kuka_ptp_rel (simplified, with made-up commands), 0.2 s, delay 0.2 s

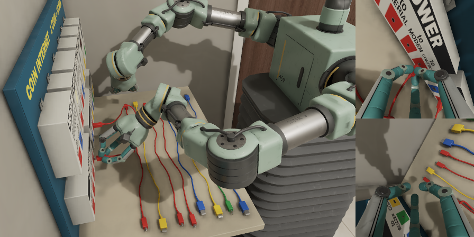R joints 105 11 -126 69 128 -122 -1, 612 -259 975, 5 -70 -71, -5 71 -71, 21, tips 0 -19 147, 16 9 146, -16 9 146. L joints 84 22 -92 98 63 -98 -62, 669 86 950, 77 8 -64, 64 6 77, 5, tips 0 7 144, 11 -5 145, -11 -5 145. Torso joints 341. Base. Camera 556 709 1504, -12 -80 -58, -99 15 0

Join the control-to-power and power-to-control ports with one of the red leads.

R: PTP_REL {A1 -0.13, A2 -0.07, A3 0.05, A4 -0.28, A5 -0.06, A6 -0.01, A7 -0.18}
R: GRIP(21.9)
L: PTP_REL {A1 -0.01, A2 -0.02, A3 0.02, A4 -0.17, A5 0.00, A6 0.14, A7 -0.17}
L: GRIP(0.0)
L: SET_middle({middle_x 0.2, middle_y -0.7, middle_z -0.9})
SET_base({forward -0.3, left 0.0, turn_left -0.02})
